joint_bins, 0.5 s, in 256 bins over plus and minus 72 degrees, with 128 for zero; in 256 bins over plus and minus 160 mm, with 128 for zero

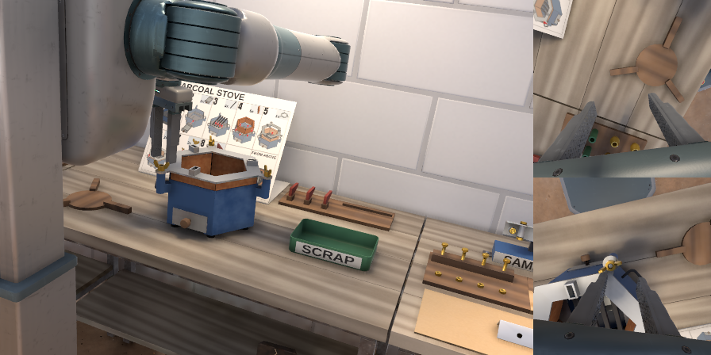R joints 83 15 -92 130 -98 91 -44, 378 3 178, 0 0 -100, 36 93 0, 45. L joints 105 59 -116 131 -93 75 11, 453 295 187, 0 0 -100, -87 -50 0, 82. Torso joints 753. Base. Camera -647 -620 589, 88 31 -35, 37 -92 11

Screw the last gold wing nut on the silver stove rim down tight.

128 128 125 134 125 127 106 91 128 128 128 128 128 128 128 162 128 128 128 128
